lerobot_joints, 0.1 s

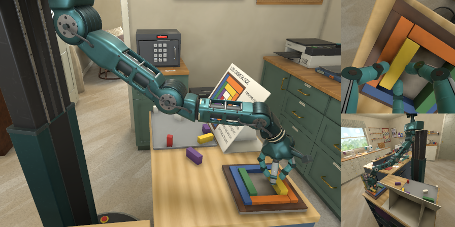R joints 3 48 42 13 -48 157, 707 -16 49, 8 -4 -100, -97 -25 -7, 29, tips 0 -26 153, 19 11 152, -19 11 152. Torso joints 735. Base. Camera 476 -660 589, -16 87 -46, 98 18 0
{"j1.pos": 2.6, "j2.pos": 48.3, "j3.pos": 41.9, "j4.pos": 12.7, "j5.pos": -47.6, "j6.pos": 156.9, "grip.pos": 20, "thumb_x.pos": 0.0, "thumb_y.pos": -25.8, "thumb_z.pos": 152.7, "index_x.pos": 18.7, "index_y.pos": 10.8, "index_z.pos": 151.5, "middle_x.pos": -18.8, "middle_y.pos": 10.9, "middle_z.pos": 151.6, "t1.pos": 734.7, "forward.pos": 0.0, "left.pos": 0.0, "turn_left.pos": 0.0}

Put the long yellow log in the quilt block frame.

{"j1.pos": 2.7, "j2.pos": 48.7, "j3.pos": 40.0, "j4.pos": 13.1, "j5.pos": -46.1, "j6.pos": 156.3, "grip.pos": 10, "thumb_x.pos": 0.0, "thumb_y.pos": -21.8, "thumb_z.pos": 151.7, "index_x.pos": 16.3, "index_y.pos": 9.2, "index_z.pos": 150.6, "middle_x.pos": -16.8, "middle_y.pos": 9.9, "middle_z.pos": 150.6, "t1.pos": 734.7, "forward.pos": 0.0, "left.pos": 0.0, "turn_left.pos": 0.0}
